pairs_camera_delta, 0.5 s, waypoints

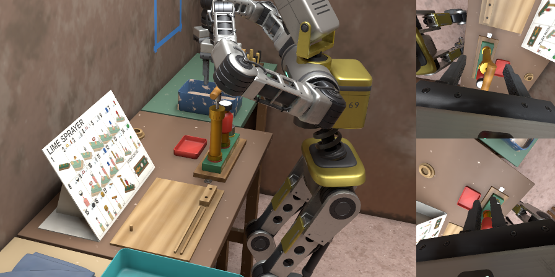R 4 -282 2080, -4 88 47, 89 -18 42, 18. L 33 -168 1727, -4 88 47, -95 -17 25, 70. Base. Camera 1021, 4 -88 -47

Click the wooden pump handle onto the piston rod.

done
